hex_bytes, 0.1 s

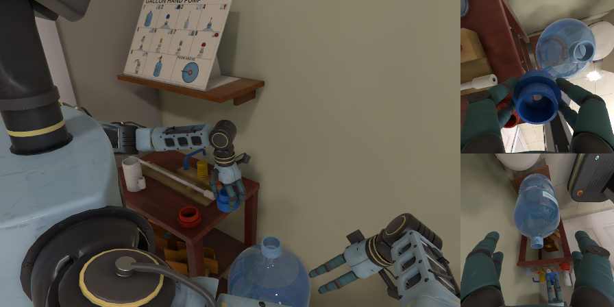R 247 559 484, -31 84 45, -83 0 -56, 112, tips 19 -66 131, 19 66 131, -19 66 131, -19 -66 131. L -12 544 740, 5 100 3, 61 0 -79, 53, tips 19 34 130, 19 -35 131, -19 -36 131, -19 37 131. Base. Camera 1453, -1 46 89, 100 1 0

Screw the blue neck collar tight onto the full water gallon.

8008008008008008000008008008008008008008008008008008008008549338907F57C37A3A75800800800800800800800800800800800800800800800
